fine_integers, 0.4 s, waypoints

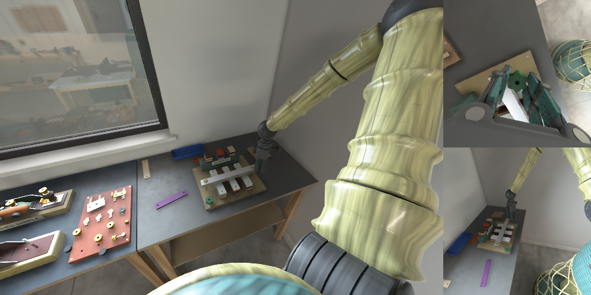R 519 -551 127, 0 0 -100, -60 80 1, 34. Base. Camera 122 -48 757, 65 -43 -63, -55 -83 0
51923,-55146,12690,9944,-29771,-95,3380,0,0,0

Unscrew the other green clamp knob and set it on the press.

49553,-54810,6732,-2065,-31299,-87,2489,55,-2,4
